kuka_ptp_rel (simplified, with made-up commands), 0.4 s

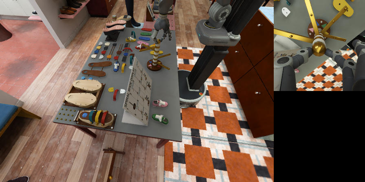R joints -12 20 12 111 -21 59 154, 512 187 294, -1 0 -100, -80 -60 1, 29, tips 0 -29 175, 30 95 176, 0 24 177, -30 94 177. Torso joints 826. Base. Camera 616 1067 858, 6 -54 -84, -100 -8 -1

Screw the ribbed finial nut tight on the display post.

PTP_REL {A1 0.70, A2 -0.28, A3 0.49, A4 0.27, A5 -0.09, A6 -0.46, A7 -3.80}
GRIP(37.5)
SET_thumb({thumb_x 0.0, thumb_y -18.4, thumb_z 4.4})
SET_middle({middle_x 0.0, middle_y 26.2, middle_z 7.8})
SET_base({forward -0.1, left 0.0, turn_left 0.06})
